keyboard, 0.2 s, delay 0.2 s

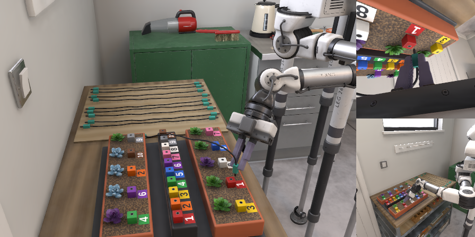R 143 492 651, -38 76 -52, 80 -1 -60, 11. Base. Camera 609, -1 48 87, 100 1 0

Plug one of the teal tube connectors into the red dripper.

> a6 f3 w1 x11
